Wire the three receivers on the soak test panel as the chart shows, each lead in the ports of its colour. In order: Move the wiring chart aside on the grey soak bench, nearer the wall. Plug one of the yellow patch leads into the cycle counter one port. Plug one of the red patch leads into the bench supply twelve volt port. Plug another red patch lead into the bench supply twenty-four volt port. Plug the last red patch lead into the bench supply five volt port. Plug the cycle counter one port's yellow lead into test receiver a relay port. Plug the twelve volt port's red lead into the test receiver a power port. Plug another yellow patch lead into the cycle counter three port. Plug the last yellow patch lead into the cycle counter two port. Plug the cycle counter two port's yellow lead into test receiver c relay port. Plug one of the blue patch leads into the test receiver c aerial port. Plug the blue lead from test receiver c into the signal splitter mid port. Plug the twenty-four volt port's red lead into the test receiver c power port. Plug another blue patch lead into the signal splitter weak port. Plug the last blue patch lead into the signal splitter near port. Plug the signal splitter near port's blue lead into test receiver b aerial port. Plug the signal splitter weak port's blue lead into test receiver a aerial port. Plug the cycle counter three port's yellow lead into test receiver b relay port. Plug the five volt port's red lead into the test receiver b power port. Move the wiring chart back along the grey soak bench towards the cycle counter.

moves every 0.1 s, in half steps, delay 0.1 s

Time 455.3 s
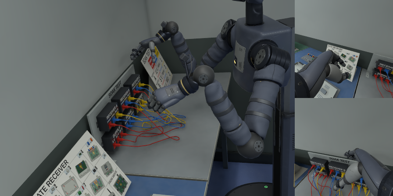C525 R473636669464575445408479532096t515488623i521605624m504606625r488606622l472603603e545679698 L485636532455575549586520547010t515471625i515435625m506457574r490460566l479461559e565676507

E359500
E361500
E377500
E405500
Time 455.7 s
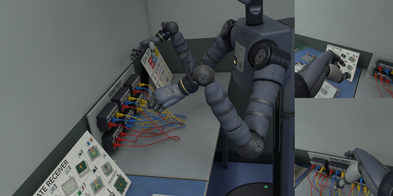C525 R473636669464575445408479532096t515488623i521605624m504606625r488606622l472603603e545679698 L485636532455575549586520547010t515471625i515435625m506457574r490460566l479461559e565676507

E441500
hold
hold
hold
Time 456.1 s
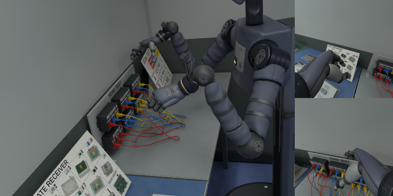C525 R473636669464575445408479532096t515488623i521605624m504606625r488606622l472603603e545679698 L485636532455575549586521547010t515471625i515435625m506457574r490460566l479461559e565676507

hold
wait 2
R500502524502500499500t500503501i500494501m500497500r500497500l500497502
R500504553503500496500t500511501i500485501m500488500r500489500l500490505
R501506581507500490500t500511501i500486500m500488500r500489500
